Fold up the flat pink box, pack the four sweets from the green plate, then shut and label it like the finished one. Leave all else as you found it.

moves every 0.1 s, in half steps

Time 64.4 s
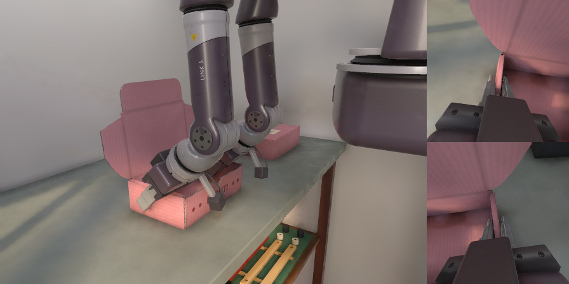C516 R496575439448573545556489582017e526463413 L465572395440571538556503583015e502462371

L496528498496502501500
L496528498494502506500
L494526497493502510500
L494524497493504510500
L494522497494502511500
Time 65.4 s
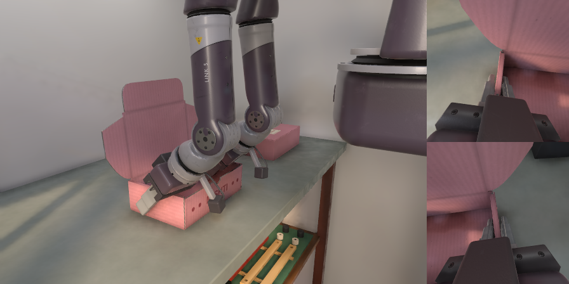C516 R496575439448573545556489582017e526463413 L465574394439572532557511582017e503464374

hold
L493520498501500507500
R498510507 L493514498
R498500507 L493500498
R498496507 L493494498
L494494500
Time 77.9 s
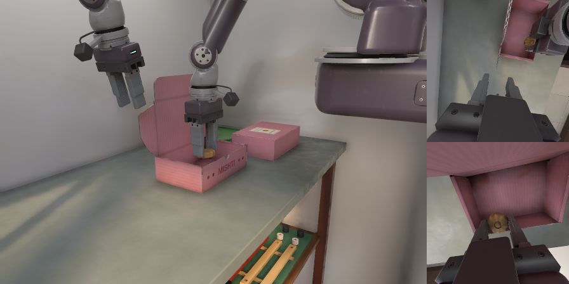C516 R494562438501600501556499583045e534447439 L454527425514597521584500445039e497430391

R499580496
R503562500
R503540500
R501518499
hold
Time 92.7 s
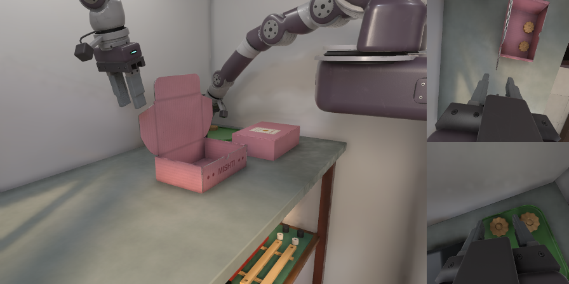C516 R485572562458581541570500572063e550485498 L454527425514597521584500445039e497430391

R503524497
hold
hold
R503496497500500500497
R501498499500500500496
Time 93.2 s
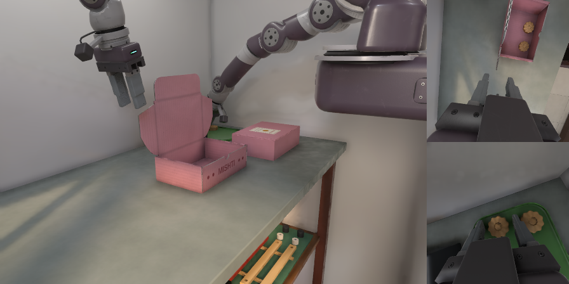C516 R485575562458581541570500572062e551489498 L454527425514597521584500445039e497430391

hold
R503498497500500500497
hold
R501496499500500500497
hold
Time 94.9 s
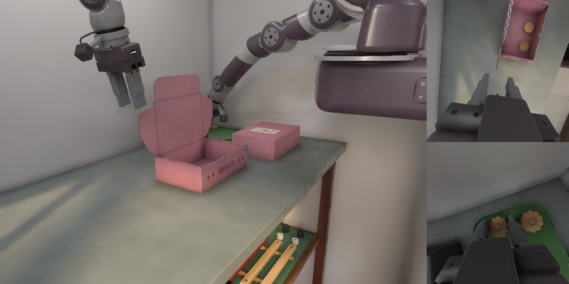C516 R485574562459582539569500572046e550487498 L454527425514597521584500445039e497430391

R506410492484492480500
R513398479479490475500
R527408461477490472500
R540434437474490470500
R556462411473490468500
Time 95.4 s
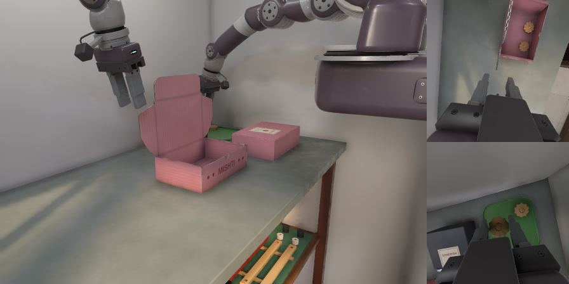C516 R490553555476595521563499578046e549469498 L454527425514597521584500445039e497430391

R568482392473490468500
R574492383474488470500
R575494382477490472500
R573496385485494481500
R568498389
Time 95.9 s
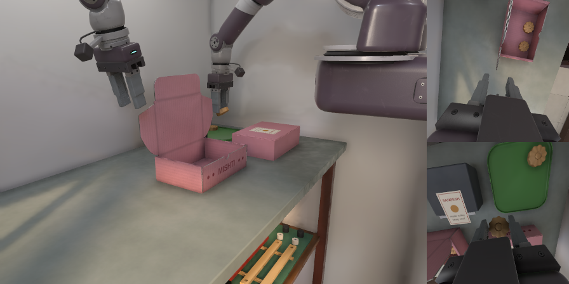C516 R508551526499600501556500583046e550448491 L454527425514597521584500445039e497430391

R563498389
R554496383
R532496379
R509498376
R484500378
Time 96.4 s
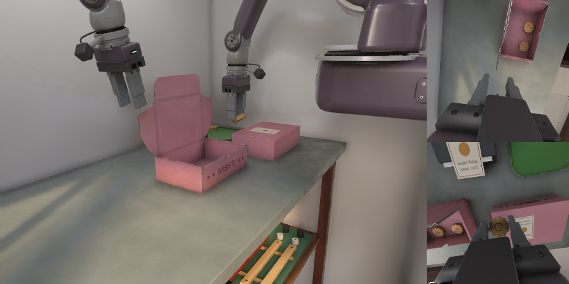C516 R518551496500600501556500583046e551434476 L454527425514597521584500445039e497430391

R461498383499500501500
R441500391500500503500
R426500399501500504500
R421500404503500506500
R416500406501500507500
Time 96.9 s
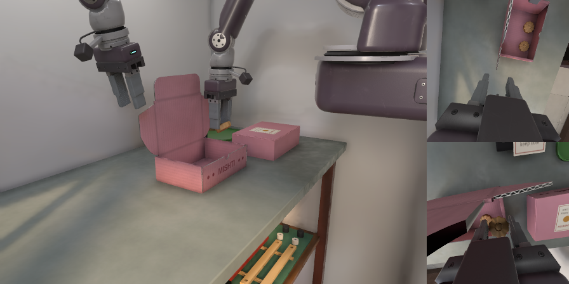C516 R502551469498600503556499583046e543436458 L454527425514597521584500445039e497430391

R415502407501500507500
R418506410503500506500
R431522422503500506500
R448542442
R468568467
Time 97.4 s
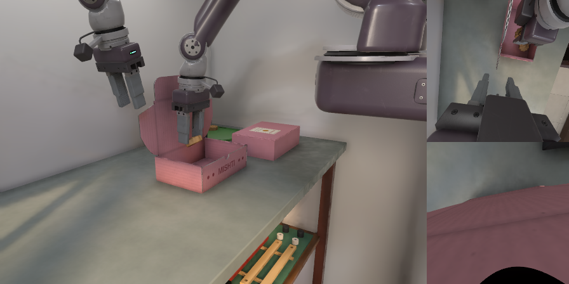C516 R483557448494600505556499583046e534447444 L454527425514597521584500445039e497430391

R488584484
R497578494
R500558497
R501540499
R503530500500500503500
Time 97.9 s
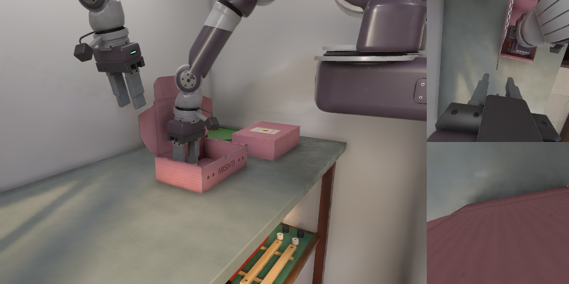C516 R482574446494600505556499583046e530463443 L454527425514597521584500445039e497430391

R501514501
hold
R503498500
R503498500
hold
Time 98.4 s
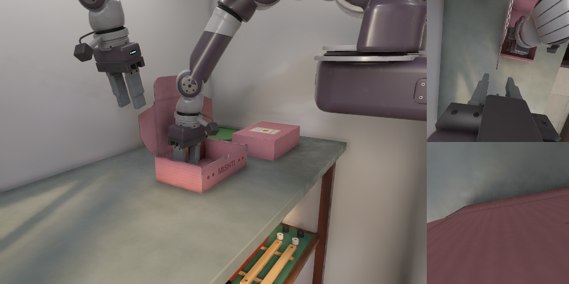C516 R482576446493600505556500583046e530464443 L454527425514597521584500445039e497430391

hold
hold
R503498503
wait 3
R503498500500500500517
hold
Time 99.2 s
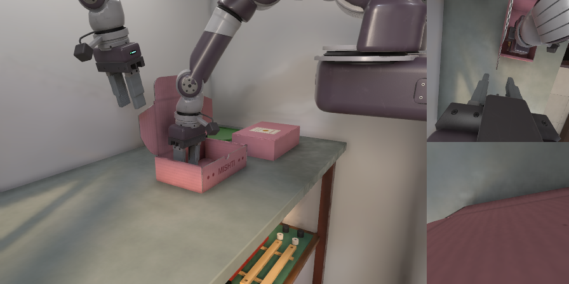C516 R482576446493600505556500583054e530464443 L454527425514597521584500445039e497430391

hold
hold
R504482499
R507456496
R514428498
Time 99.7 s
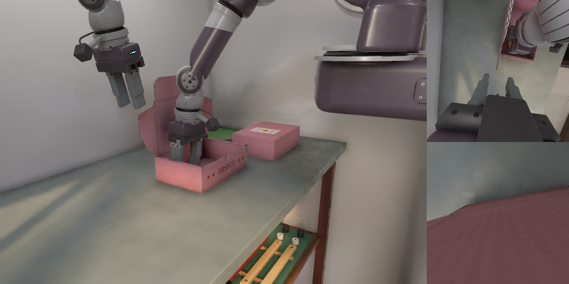C516 R482573446493600505556500583063e530460443 L454527425514597521584500445039e497430391

R521406502
R531406515
R546428537497500497500
R561456561497500494500
R574480584497500494500
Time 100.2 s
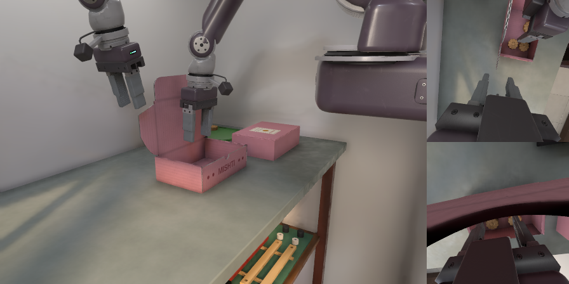C516 R491553452494600504556501583063e538441447 L454527425514597521584500445039e497430391

R584494597497500494500
R586496600496500493500
R585496601496500493500
R582498604497500494500
R572500611499500496500
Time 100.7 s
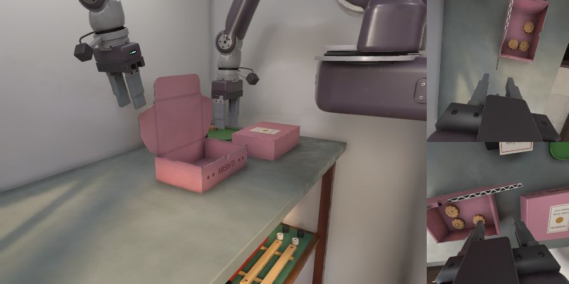C516 R512552479498600500556501583063e547434466 L454527425514597521584500445039e497430391

R553500617
R533498623
R515498629
R496500630
R479500630
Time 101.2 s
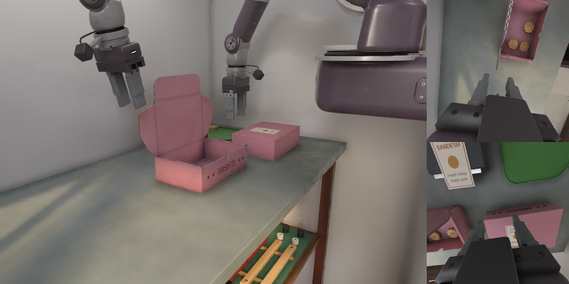C516 R518552507499600499556501583063e553439485 L454527425514597521584500445039e497430391

R470498628
R465498626
R464500628512506510500
R461500633528516526500
R461500636537522539500
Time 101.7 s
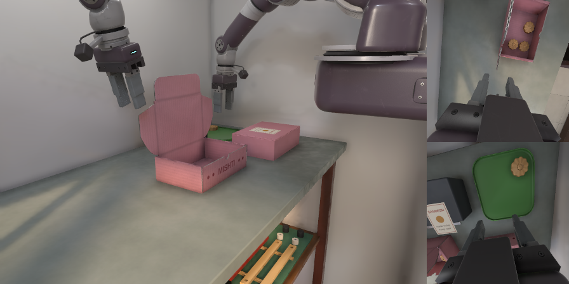C516 R508553544492599507560499580063e553456498 L454527426514597521584500445039e497430391

R459504638541524544500
R463518623543524542500
R467540602541522541500e505568520 Le497506503
R475552570534518536500
R488548539525514526500
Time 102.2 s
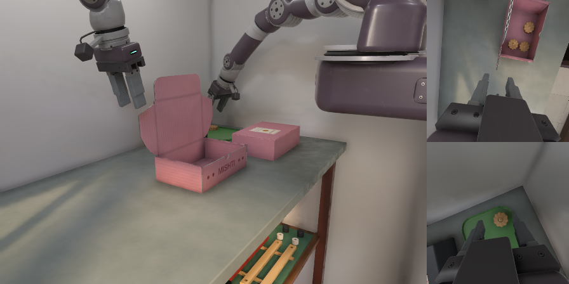C516 R499560572464584541575499566063e556471504 L454527426514597521584500445039e497430391

R495530518515508516500
R498512504
hold
hold
hold
hold
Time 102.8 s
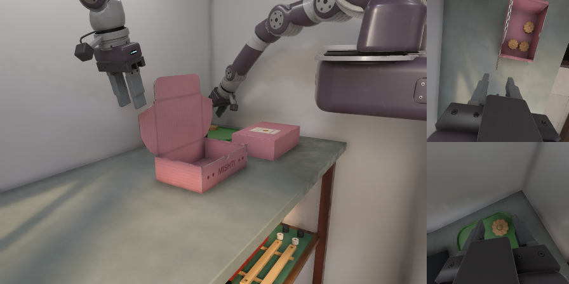C516 R498565575460578548577501564063e556476504 L454527425514597521584500445039e497430391

hold
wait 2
R503520497499500499500
R503544497496500496500
R503552497496500496500
R501540499497500497500
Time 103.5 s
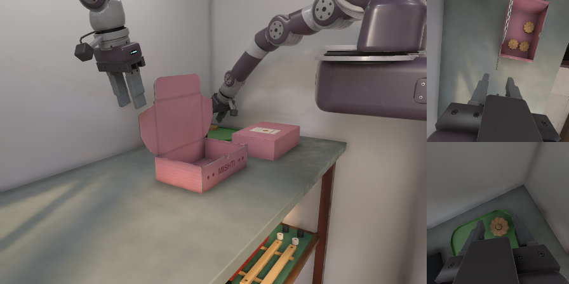C516 R498572575462580546577500564063e556485504 L454527425514597521584500445039e497430391

R503522497
hold
R503498497500500500500
R503498497500500500497
hold
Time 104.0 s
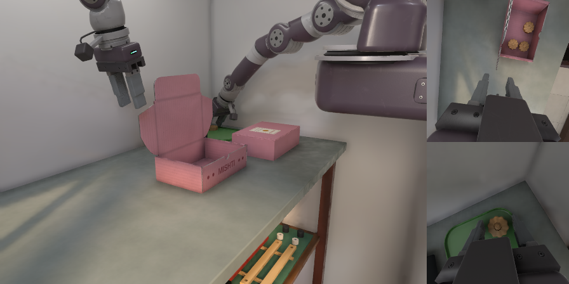C516 R498575575462581546577500564060e556489503 L454527425514597521584500445039e497430391

R501498499500500500497
hold
R500498497500500500497
hold
R502498496499500501497
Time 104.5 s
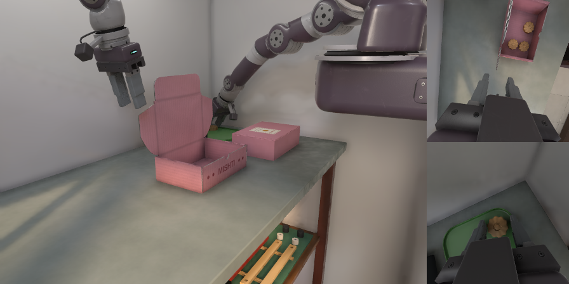C516 R498575575463581545577500564054e556490503 L454527425514597521584500445039e497430391

hold
R503496497500500500497
hold
R501496499500500500497
hold
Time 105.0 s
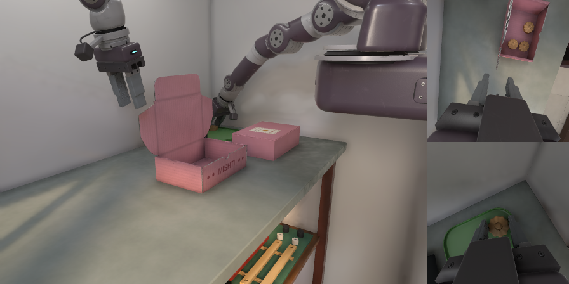C516 R498575575463581545577500564047e556490503 L454527425514597521584500445039e497430391

hold
hold
R503468497495496494500
R503438494488492487497
R505408487484488483496
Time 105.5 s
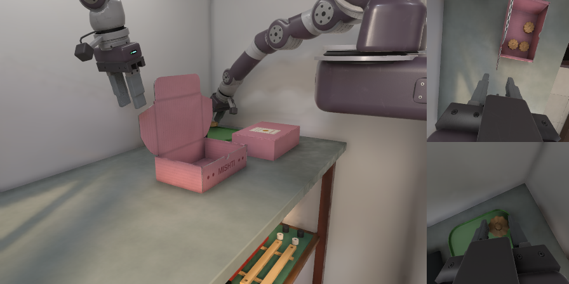C516 R498569575465584541575500566045e556485504 L454527426514597521584500445039e497430391

R511400473479486478508
R517410451475486474500
R525434427475484471500
R534464399474484470500
R540484379473484471500
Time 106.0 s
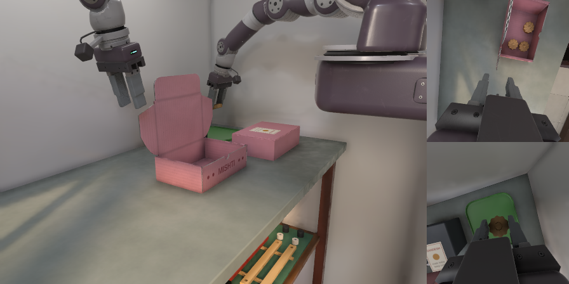C516 R503551561481596520566497575045e554463502 L454527425514597521584500445039e497430391

R543494368471482469500
R543498368473484471500
R543500371481490480500
R543500374490494490500
R542498375
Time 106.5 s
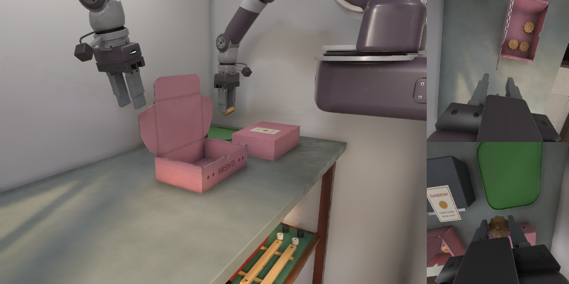C516 R513551528499600502556499583045e552446492 L454527425514597521584500445039e497430391

R539498375
R528498375
R515498373
R496498374
R478500378
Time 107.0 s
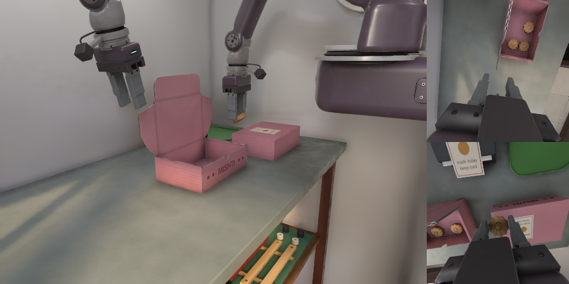C516 R518551496500600502556499583045e550433476 L454527425514597521584500445039e497430391

R455498386500500503500
R436498395501500507500
R421498407503500509500
R415504416503500509500
R428524433503500509500
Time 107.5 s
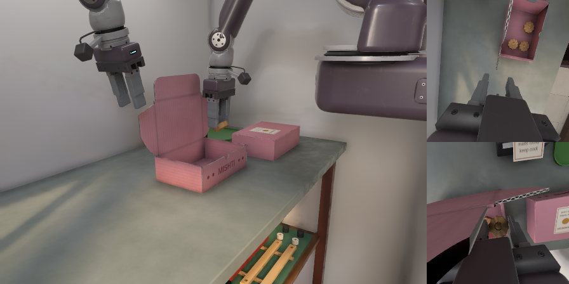C516 R501551470496600504556499583045e542435458 L454527425514597521584500445039e497430391

R449546452
R471574472501500504500
R488592490
R499584499
R503562500
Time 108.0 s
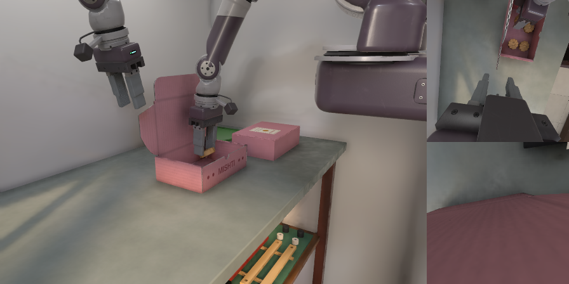C516 R493570463494600505556499583045e534452454 L454527425514597521584500445039e497430391

R503542500
R504530499
R503516500
hold
hold
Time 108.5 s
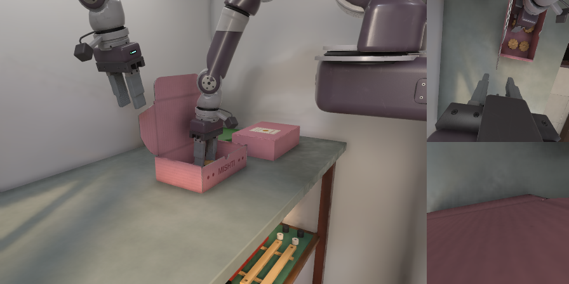C516 R493577463493600505556500583045e532458454 L454527425514597521584500445039e497430391

hold
R503500500500500500518
hold
hold
hold
R504480499
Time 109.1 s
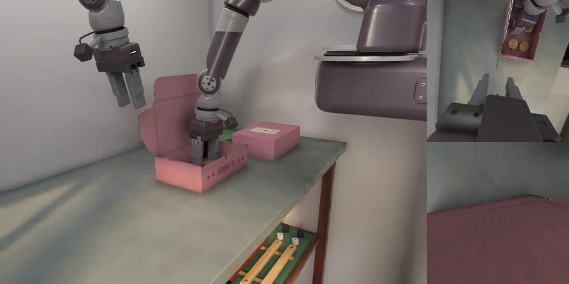C516 R493577463493600505556500583063e532458454 L454527425514597521584500445039e497430391

R507452496
R511420497
R520394503
R527392513499488501495
R532410525497464503500
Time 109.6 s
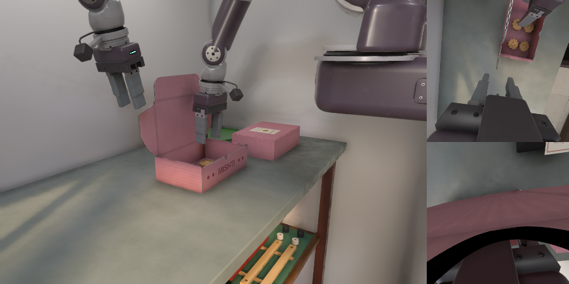C516 R497556464492600505554500584062e539440454 L454527425514597521584500445039e497430391

R536430541497442506491
R538444552497434506500
R542450556497432506495
R544452558497432508500
R544452558497432508494
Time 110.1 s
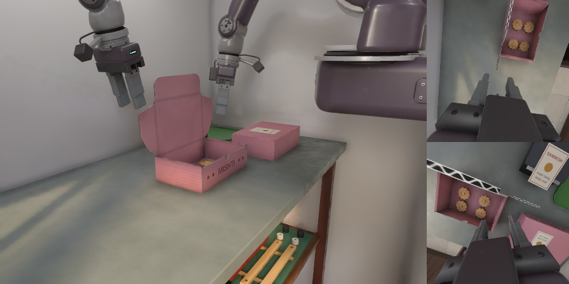C516 R506541477485599495499505600048e552426465 L454527425514597521584500445039e497430391

R539454559498432507500
R527456557498430507496
R507462554496430507500
R485470548497432506500
R465476541498434507500
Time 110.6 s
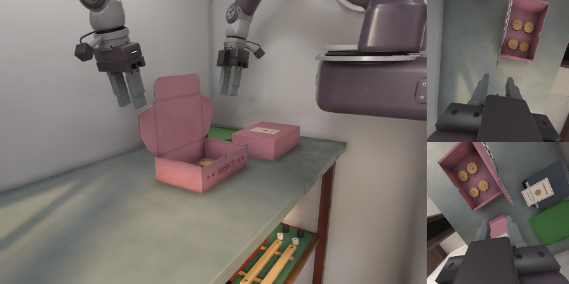C516 R510531491485597482440506580038e559424475 L454527425514597521584500445039e497430391

R460484530498444507500
R463488522498460504500
R476492512500476503500
R490496504500490503500
hold
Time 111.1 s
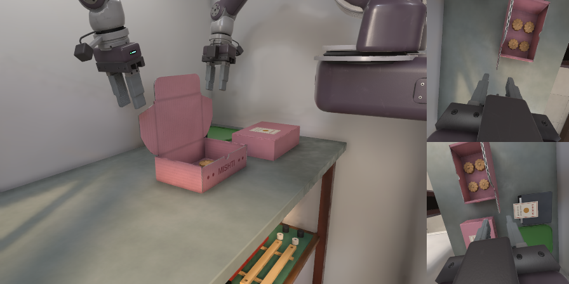C516 R502528497489597477417504556038e554430479 L454527425514597521584500445039e497430391

hold
hold
R496508490501500501497 L507508507500500500495
R489518483501500501493 L512516516499500499491
R485524476501500501500 L516522523500502497500
